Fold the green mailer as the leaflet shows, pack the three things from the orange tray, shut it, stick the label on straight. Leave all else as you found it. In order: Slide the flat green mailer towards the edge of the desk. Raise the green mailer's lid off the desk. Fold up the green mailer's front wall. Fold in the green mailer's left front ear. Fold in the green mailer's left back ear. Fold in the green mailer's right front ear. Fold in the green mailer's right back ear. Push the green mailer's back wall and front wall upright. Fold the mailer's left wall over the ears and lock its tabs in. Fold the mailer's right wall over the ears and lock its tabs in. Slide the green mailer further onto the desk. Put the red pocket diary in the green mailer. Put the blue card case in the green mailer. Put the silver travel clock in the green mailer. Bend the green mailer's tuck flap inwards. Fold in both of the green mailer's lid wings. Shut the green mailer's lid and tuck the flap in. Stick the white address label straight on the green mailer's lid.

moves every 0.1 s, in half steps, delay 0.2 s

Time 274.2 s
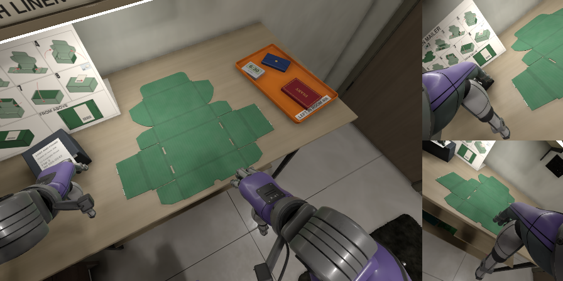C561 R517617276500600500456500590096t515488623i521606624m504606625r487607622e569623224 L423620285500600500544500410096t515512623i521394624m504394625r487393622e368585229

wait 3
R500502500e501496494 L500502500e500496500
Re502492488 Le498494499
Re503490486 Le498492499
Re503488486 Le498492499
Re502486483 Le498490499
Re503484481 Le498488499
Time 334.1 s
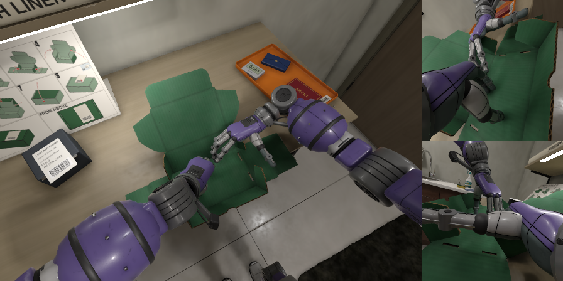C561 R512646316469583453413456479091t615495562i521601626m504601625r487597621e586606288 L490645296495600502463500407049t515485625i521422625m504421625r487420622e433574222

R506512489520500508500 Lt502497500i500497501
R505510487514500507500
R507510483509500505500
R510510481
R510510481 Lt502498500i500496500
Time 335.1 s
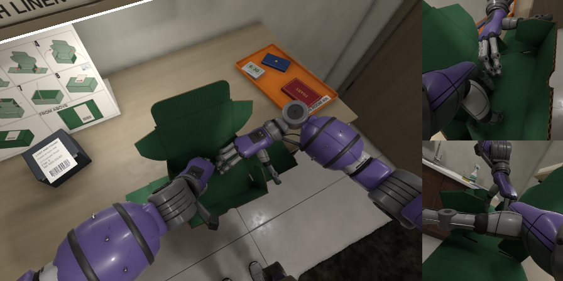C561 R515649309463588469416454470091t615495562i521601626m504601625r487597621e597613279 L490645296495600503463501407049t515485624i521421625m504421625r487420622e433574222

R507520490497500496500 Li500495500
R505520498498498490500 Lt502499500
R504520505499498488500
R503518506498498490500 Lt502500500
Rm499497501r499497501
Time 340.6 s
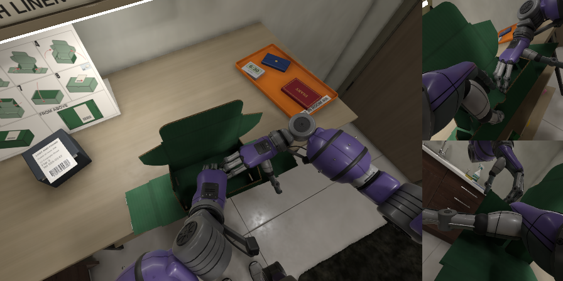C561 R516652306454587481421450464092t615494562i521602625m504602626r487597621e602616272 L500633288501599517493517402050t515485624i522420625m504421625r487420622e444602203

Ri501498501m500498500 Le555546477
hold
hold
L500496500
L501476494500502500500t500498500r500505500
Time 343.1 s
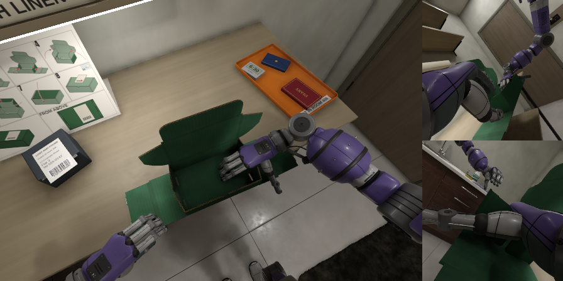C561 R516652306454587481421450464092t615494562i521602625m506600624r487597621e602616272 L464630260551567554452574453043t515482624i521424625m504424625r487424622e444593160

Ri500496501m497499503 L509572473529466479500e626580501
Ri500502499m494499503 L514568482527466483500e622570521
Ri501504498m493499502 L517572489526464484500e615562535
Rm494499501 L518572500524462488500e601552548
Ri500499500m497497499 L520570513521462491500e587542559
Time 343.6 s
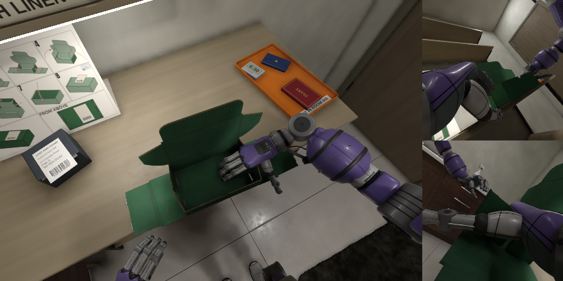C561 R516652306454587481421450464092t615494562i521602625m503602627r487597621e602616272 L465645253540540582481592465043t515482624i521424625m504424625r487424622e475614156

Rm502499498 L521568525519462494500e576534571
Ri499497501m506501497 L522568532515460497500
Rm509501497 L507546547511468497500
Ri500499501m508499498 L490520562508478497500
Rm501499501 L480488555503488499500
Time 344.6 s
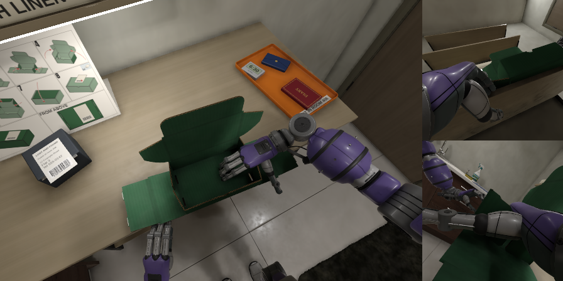C561 R516652306454587481421450464093t615494562i521603625m505603625r487597621e602616272 L466656268506521598499598479042t515482624i521424625m504426625r488429620e500626178

Ri502507497m496493502 Lm499497500r500498500
Rm498492502 Lm499496500
Ri500498501m501490502
Ri499493503m503489501 Lm500495501
Rm505488500
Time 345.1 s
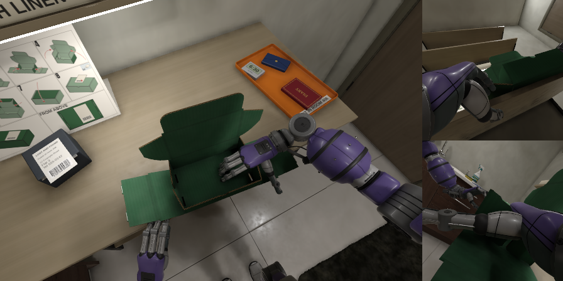C561 R516652306453586480422449464096t615494562i522609623m501603626r487597621e602616272 L465652268512523597497597477042t515482624i521424625m503426625r488423621e498625175

Rm507489499 Lm500495501
R504520493497500496500m507490499
R504520493 L498494504497504501500m500495500
Ri500501500m501493501 L491476504492516503500e464492479
Ri500505498m497495502 L485460503485528503500
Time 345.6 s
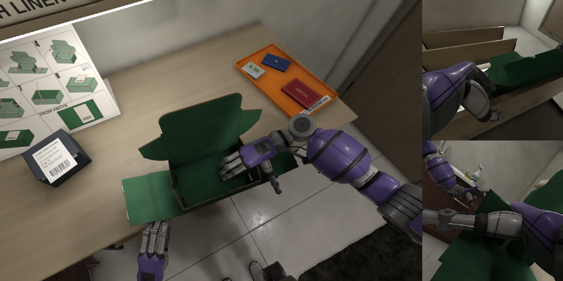C561 R516652306453586481421450464091t615494562i521602625m508599625r487597621e602616272 L465652268512523597497597477043t515482624i521424625m504425625r488423621e498625175

Ri500507497m493496502 L480454503480532503500m500496501
Ri500504498m492497502 L483456502478532507500
Ri500502499m491499502 L484454505479532509500
R500520496m493499501 L486454506477532510500m501499500
Ri500502499m497500500 L488456510477528510500m501500500
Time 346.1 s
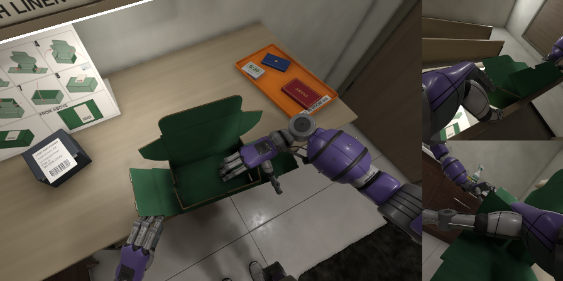C561 R516652306454586480421450464092t614494562i521603625m502600626r487597621e602616272 L462642269534538586486593465045t515482624i521424625m504422626r488423621e484622168

Rm503499499 L492456511477528513500i501500500m501501500
Ri500508498m509500498 L498460517479528514500m500501500e418462506
Rm509500497 L505462521478528516500m500502500
Ri500507497m509499497 L511466526477528517500m499502500
Ri500496501m506497499 L516468529479528518500i500497501
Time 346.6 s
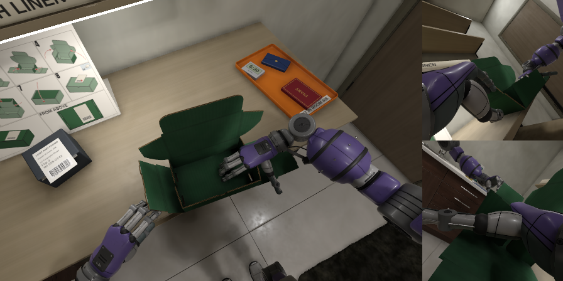C561 R516652306454587481421450464094t614494562i521605624m504602625r487597621e602616272 L461632271548558565465581454043t515482624i521426625m505422626r488423621e463613167

Ri500493502m501497501r500499501 L519470533481528519500
Rm497499503 L521474533481526519500
Ri499497501m495500502 L529478540483528520500i499498500
Rm493500502 L533486544484528521500i499498500
Ri500499501m491499501 L533494544485526519500
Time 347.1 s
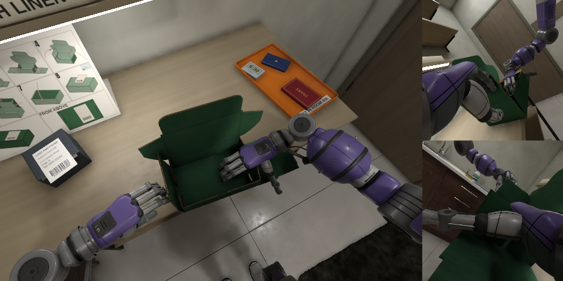C561 R516652306455587481421451464092t614494562i521602625m508601625r487596622e602616272 L466625277550577540440564452043t515482624i521425626m504424626r488423621e446604177

Ri500498501m491498501r500501499 L530502543488524519500
Ri500497501m495498501 L528514537492520516500i500497500
Ri500496501m501497500 L524524531493516514500i500496500
Rm507496500r501501500 L522532523492508516500i500496500
Rm509495499 L518536514489502521500
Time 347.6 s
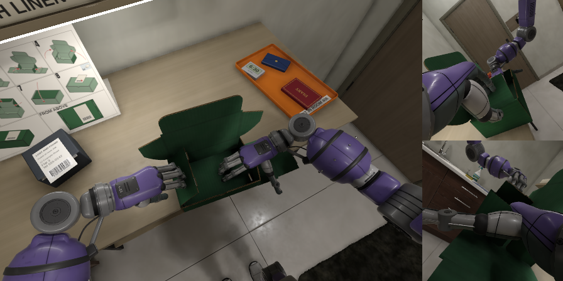C561 R516652306454587481421451464092t614494562i521601625m498602626r487596621e602616272 L474625287543588521421548461043t515482624i521425625m504424626r488423621e442601197

Ri499496501m508496498 L518536509487500529500
Rm508496498 L516532508485500533500i500501500
Ri499497500m504497499 L514528507484500535500i500502500m500499500
L510522507483500536500
Ri500501500m494502502 L505516507483502536500
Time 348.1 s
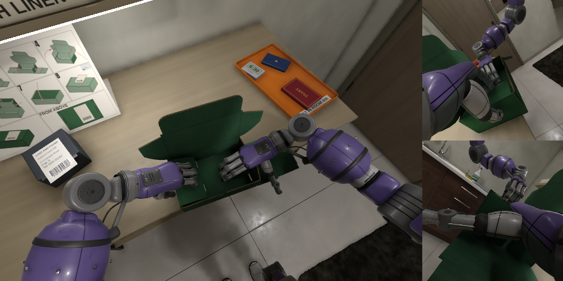C561 R516652306454587481421450464090t614494562i521601626m509599624r488597622e602616272 L477634289522597510412524459044t515482624i521422625m504424625r488423621e442600205

L503514508483502536500
Rm492503502 L502512510484502535500
Rm493502502 L502512510484502535500
L503512511483504536500
Ri500504499m498499501 L502512510485504533500
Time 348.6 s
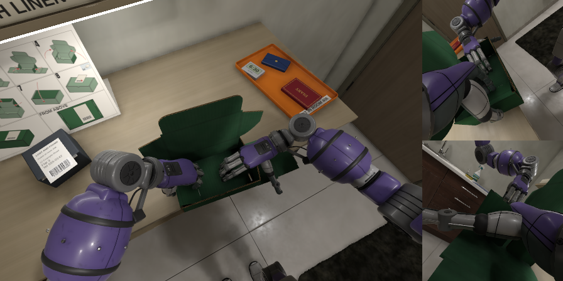C561 R516652306454587481421451464093t614494562i521602625m502602625r488597622e602616272 L478637291490599496409489460044t515482624i521424625m504423625r488423621e442597214

Ri501507497m504496499 L501506507492502520500m500501501
Ri501507497m508497498
Ri500503499m509497498
Ri500501500m508496498 Lm500502500
Ri500499500
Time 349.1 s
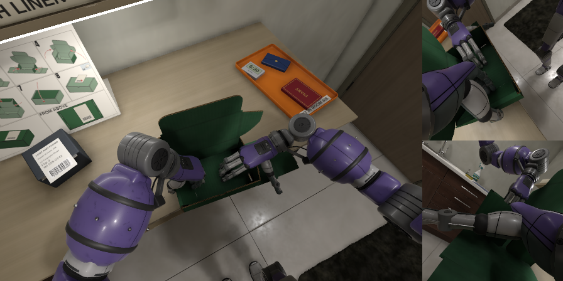C561 R516652306454587481421451464094t614494562i522605624m505602625r488597622e602616272 L477639292471595488413469463044t515482624i521424625m504423626r488423621e445594223

Ri500496501m499497500 L497504501t500496500i500504500r500504500
Ri499496501m495499502 L496506503501502498500t500495500i500505500m500501499r500505500
Rm491500503 L495506504501504498500t500495500i500505500
Rm491498503 L494508508499504497500t500498500i500501500m500502500r500505500
Ri500498501m491498503 L494508508499504497500t501483496i500510498m500506499
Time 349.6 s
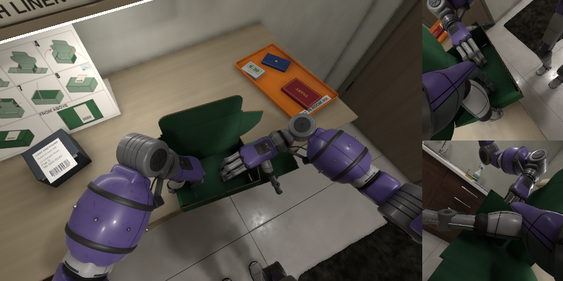C561 R516652306454587481421451464092t614494562i521603625m507601624r488597622e602616272 L477639292472595489412470464040t515480625i521427625m504424625r488427621e445594223

Ri500497501 L494508508501504498500t502468489i499518495m500510497
Ri500496501m499497500 L494506508501504498500t502473491i500516496r500504499
Ri500499500m505497498 L498506508502504496500t501473491i500514496m500508498
Rm509500498 L500506509502504496500t501474491i500514496r500503499
Ri500501499m509501497 L499508506502502496500t501472490i499515496m500506499r500502500
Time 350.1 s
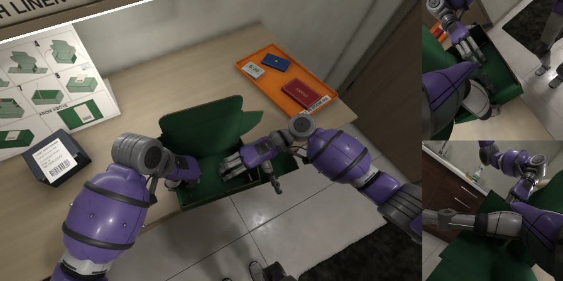C561 R516652306454587481421450464092t614494562i521601626m499602627r487596622e602616272 L475640293473596490410472467023t517471623i521434624m504432623r488432621e445594224

Rm509500497 L497508505503500495500t501470488i499516495m500507498r500502500
Ri501500500m503499499 L496508503501500494500t501469488i499517495m500508499r500502500
Rm498500501 L498508504500500496500t501468487i499517494m500508498r500503500
Ri500499501m495500502 L501506503502500496500t501468486i499517494m500508498
Ri499499501 L501506503502500496500t501467485i499518493m501508497r500503500
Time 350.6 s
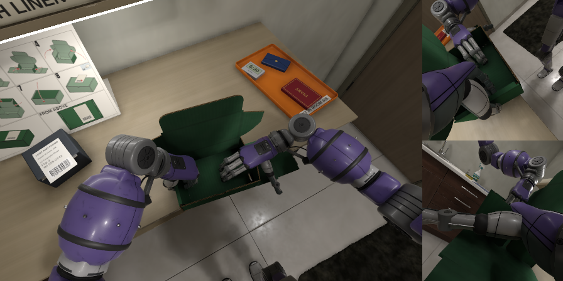C561 R516652306455587481421451464092t614494562i522602625m509601623r488597622e602616272 L475641293478597492408476468018t517469623i521438624m504435624r488436620e445594223

Ri498498501m497499501 L503504504502500496500t502467485i500517494m501507498r500503500
Ri498497501m497499501 L506502505502500496500i500516494
Ri499500499m497499501 Lt503469485i500515494m500505499r500503499
Ri500506497m497498501 L509500505500502496500i499516493r500503499
Ri501507497 L507500504500502496500
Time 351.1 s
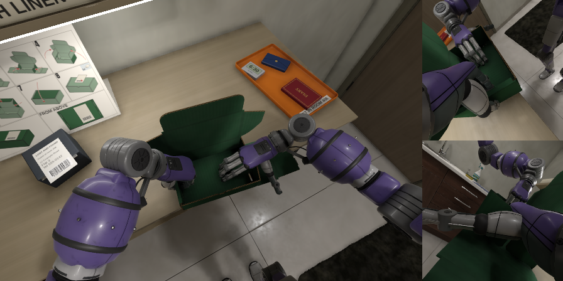C561 R516652306455587481421451464092t614494562i520602626m504602625r488597622e602616272 L473641293480598493408478467005t516463622i521444623m505442622r488440620e444595221

Rm501497501 L507500504502500496500
Ri502508497m503497500
Ri501504499m505497500 Lt504469484m500505497r500502500
Ri500501500m505496499
Ri500497501m504496499
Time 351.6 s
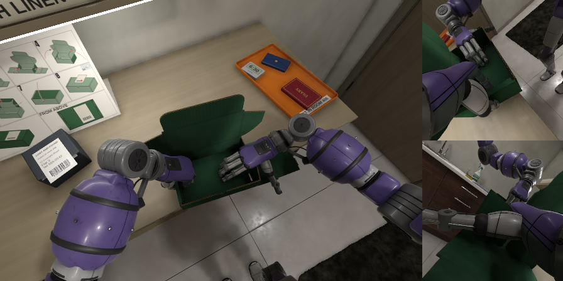C561 R516652306454587481421451464094t614494562i521606624m503601626r488597622e602616272 L473641293481598494408480467005t515462622i519444623m505442623r488442620e444595221

Ri499495502m502496499 Lr501503499
Ri500498501m498497500 L505502503
Rm495498501
Rm492499502 L503502504r500503499
Rm491499502 L501502503
Ri500502499m493499502 L499502502r500504499
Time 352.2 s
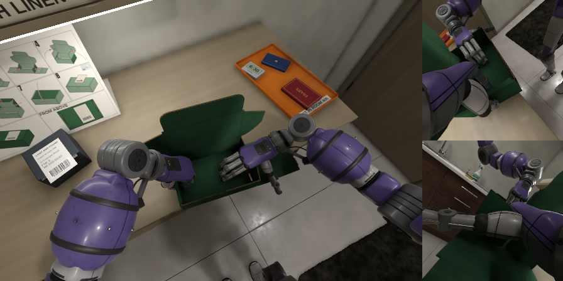C561 R516652306454587481421451464092t614494562i521603625m506600624r488597622e602616272 L473641293481598494408480467005t515462622i519444623m504442622r488442620e444595221

Ri500507497m499499501
Rm505498501
Rm509497499 Lt503471485m500506497r501505498
Ri500504498m509497498 L499502502
Ri500501500m509498498
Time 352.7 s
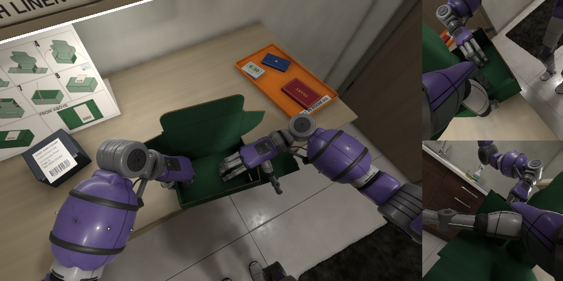C561 R516652306454587481421450464094t614494562i521604625m500602626r487596622e602616272 L473641293482598494408481467004t515462622i519443624m504442622r488442621e443595220

Rm505497498
Ri500499500m500498499
Ri500497501m496500501
Ri499496501m495501502
Rm493501503
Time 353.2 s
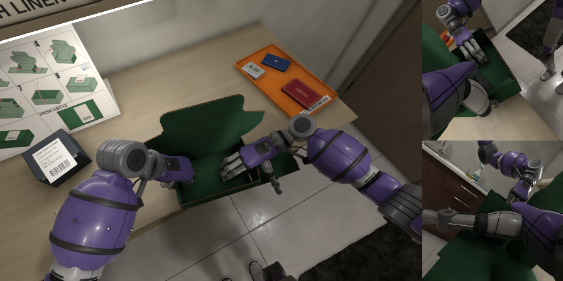C561 R516652306454587481421451464093t614494562i522605625m510600624r488597622e602616272 L473641293482598494407481467004t515462622i519443624m504442622r488442620e443595220

Rm491500502
Ri500497501m492499502
Rm495498501
Ri500497500m502496499
Ri501501499m507497498 Lt503472486r500506497
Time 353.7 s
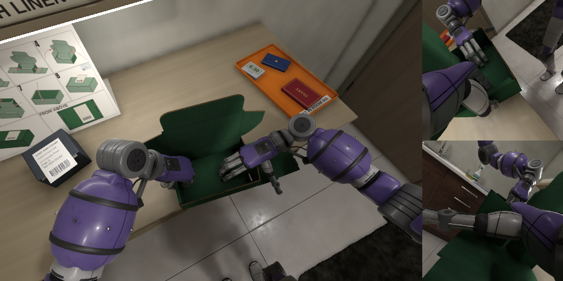C561 R516652306454587481421451464093t614494562i521602625m499603626r488597622e602616272 L473641293482598494407481467004t515462622i519443624m504442622r488442620e443595220

Ri501502499m509499498
Ri501501500m509498498 Lt503469485i501519492m501509496
Ri500499501m500500501
Ri499498501m495500502
Rm491500503 L499502502
